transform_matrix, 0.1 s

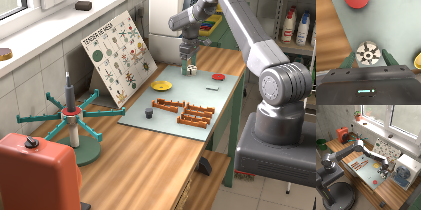R 512 -505 33, 0 -1 -100, 14 99 -1, 83. Base. Camera 2 1255 859, 31 -82 -49, -94 -35 1
matrix: -0.990 0.141 -0.001 0.512 0.141 0.990 -0.005 -0.505 0.000 -0.005 -1.000 0.033; gripper: 0.083
base: 0.000 0.000 0.000

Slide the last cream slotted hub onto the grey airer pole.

matrix: -0.990 0.141 -0.001 0.512 0.141 0.990 -0.005 -0.505 0.000 -0.005 -1.000 0.028
